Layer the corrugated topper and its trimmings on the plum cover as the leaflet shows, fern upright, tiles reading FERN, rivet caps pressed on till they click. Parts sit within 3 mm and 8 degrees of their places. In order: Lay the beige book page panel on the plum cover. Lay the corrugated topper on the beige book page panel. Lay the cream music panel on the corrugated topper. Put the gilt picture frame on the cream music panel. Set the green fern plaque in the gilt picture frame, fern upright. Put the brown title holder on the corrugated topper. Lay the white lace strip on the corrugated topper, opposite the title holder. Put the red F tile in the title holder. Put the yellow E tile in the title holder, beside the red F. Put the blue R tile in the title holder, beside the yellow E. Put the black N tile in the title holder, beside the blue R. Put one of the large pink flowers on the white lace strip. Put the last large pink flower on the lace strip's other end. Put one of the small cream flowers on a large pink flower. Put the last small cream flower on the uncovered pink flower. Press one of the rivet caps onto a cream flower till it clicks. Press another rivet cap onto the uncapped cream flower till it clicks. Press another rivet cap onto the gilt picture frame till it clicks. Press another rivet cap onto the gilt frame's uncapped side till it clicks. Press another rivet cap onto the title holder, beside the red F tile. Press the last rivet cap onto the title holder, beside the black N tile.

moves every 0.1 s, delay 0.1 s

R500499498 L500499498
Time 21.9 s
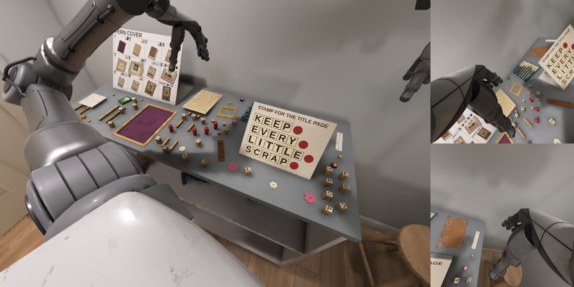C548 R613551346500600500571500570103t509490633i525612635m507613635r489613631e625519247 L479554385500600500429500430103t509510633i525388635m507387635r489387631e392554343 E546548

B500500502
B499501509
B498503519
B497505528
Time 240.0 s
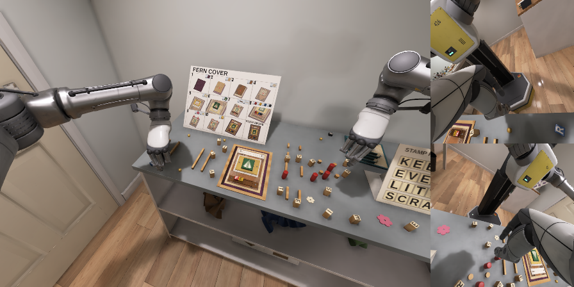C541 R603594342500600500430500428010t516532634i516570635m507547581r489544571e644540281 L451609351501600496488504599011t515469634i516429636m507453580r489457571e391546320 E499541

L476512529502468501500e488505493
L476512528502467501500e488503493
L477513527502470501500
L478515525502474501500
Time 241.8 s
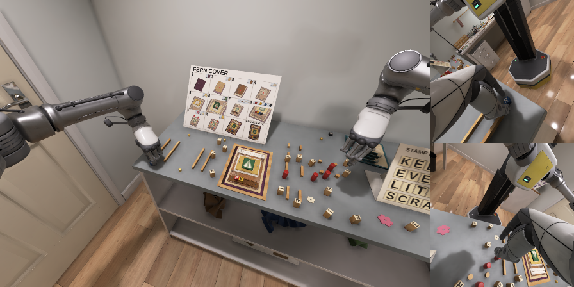C541 R603593342500600500430500428010t516532634i516570635m507547581r489544571e644540281 L434626368500600500430500572011t515469634i516429636m507453580r489457571e383555314 E499541

L500503499
L500501499
hold
Li500504500
Lt501496501i501507500
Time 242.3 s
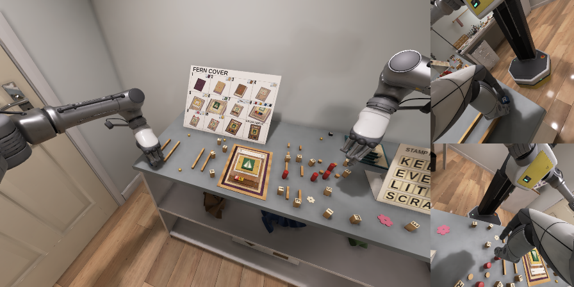C541 R603593342500600500430500428010t516532634i516570635m507547581r489544571e644540281 L434627368500600500430500572011t515469634i516430636m507453580r489457571e383555314 E499541

hold
Lt501496500i501507499
Lt501494500i501507500
Lt500497499i500504499
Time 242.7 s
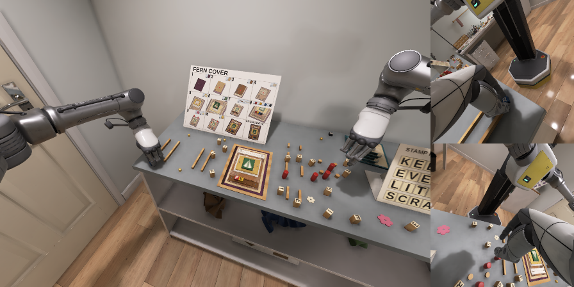C541 R603593342500600500430500428010t516532634i516570635m507547581r489544571e644540281 L434627368500600500430500572005t516466635i517436636m507453580r489457571e383555314 E499541

Lt501492497i501507497m500500498r500500499
L499500499t501488496i502511495m500500496r500500497
L499499499t501487496i502512496
L499497499t501488497m500500497r500500497
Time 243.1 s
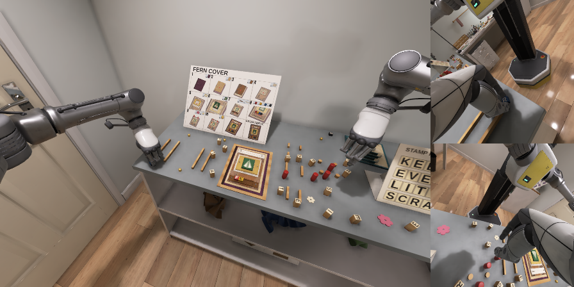C541 R603593342500600500430500428010t516532634i516570635m507547581r489544571e644540281 L434627368500600500430500572003t516465634i517438635m507453577r489456569e383555314 E499541

L500494499t501488496i502511496m500500497r500500497
L500491499t501488497m500500497r500500497
L500490499t501488497m500500497r500500497e503493503
L499489498t501488497m500500497r500499497
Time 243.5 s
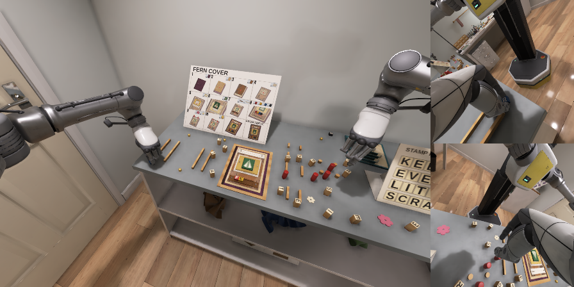C541 R603593342500600500430500428010t516532634i516570635m507547581r489544571e644539281 L434625368500600500430500572003t516465634i517438635m507453574r489456565e383555314 E499541

L499490498
L499493499t501488496m500500497r500499498
hold
Lt501488496m500499497r500499498
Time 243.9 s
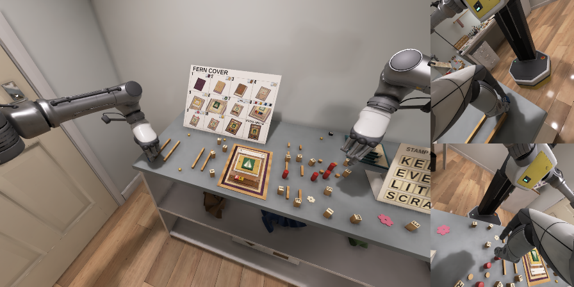C541 R603593342500600500430500428010t516532634i516570635m507547581r489544571e644539281 L434621368500600500430500572003t516464634i517437635m507453570r489455562e382551314 E499541

hold
L500497498
L505488497
L513480496500498500500
